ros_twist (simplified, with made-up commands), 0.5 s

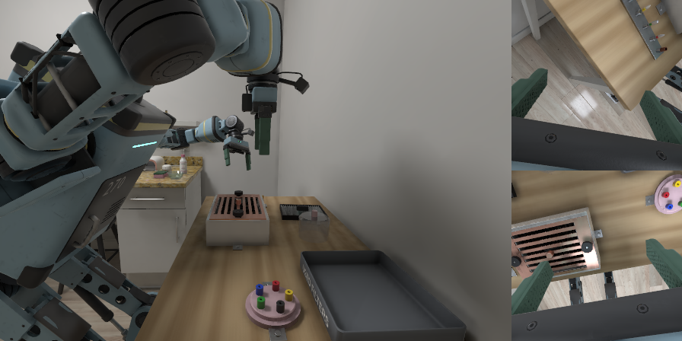R 480 -136 1050, 0 0 -100, 0 -100 0, 110. L 434 388 925, 9 -50 -86, -77 -59 26, 110. Base. Camera 424 -684 1093, 8 98 -18, 100 -8 2

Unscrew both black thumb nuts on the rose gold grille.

right_twist: {linear: {x: 0.000, y: 0.000, z: 0.000}, angular: {x: 0.00, y: 0.00, z: 0.00}}
right_gripper: {position: 0.110}
left_twist: {linear: {x: 0.042, y: -0.186, z: 0.009}, angular: {x: -0.15, y: -0.48, z: -1.01}}
left_gripper: {position: 0.110}
cmd_vel: {linear: {x: 0.000, y: 0.000}, angular: {z: 0.000}}
